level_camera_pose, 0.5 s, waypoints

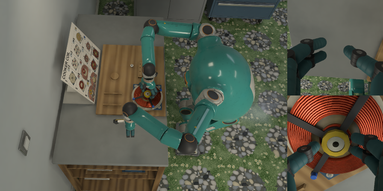R 88 1486 902, 2 100 -1, 82 -2 -57, 47, tips 0 -33 146, 12 32 147, -12 32 147. L -11 1407 619, 1 100 0, -4 0 100, 26, tips 0 22 145, 12 -21 146, -12 -21 146. Base. Camera 1552, 4 86 51, 100 -4 0
R522871476502600499582498443047t500500500i500500500m500500500 L497852405501600500496500600026t500500500i500500500m500500500 B500500500

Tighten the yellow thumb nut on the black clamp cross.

R522871475501600500588499548048m500499500 L497852405501600500496500600025
